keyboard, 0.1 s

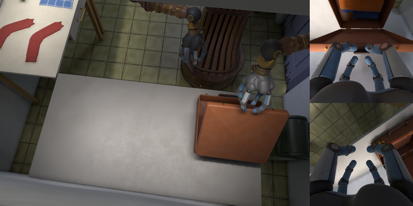R 204 1279 735, 8 90 -44, 10 -44 -89, 55, tips 0 -37 179, 37 0 179, 0 37 179, -38 0 179. L 414 1051 357, -7 84 -53, 78 38 50, 40, tips 0 30 179, 30 0 179, 0 -30 179, -30 0 179. Base. Camera 1477, -2 94 34, 100 2 0

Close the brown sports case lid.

L> d1 f4 w5 x1
